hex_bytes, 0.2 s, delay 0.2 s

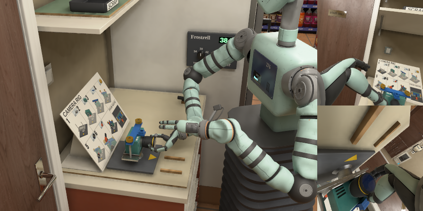R -37 844 1237, -98 0 20, -18 37 -91, 28, tips -3 23 101, 19 66 105, 4 62 104. L 49 658 1071, -43 44 79, 90 25 35, 81, tips 13 10 103, 18 -89 104, 3 -89 105. Base. Camera 952, 0 48 88, 100 1 0

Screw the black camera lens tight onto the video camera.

8058098067F57FD80FAB67E37FA7FC8018138077FF8118077FE7FB807800800800000800800800800800800800800800800800800
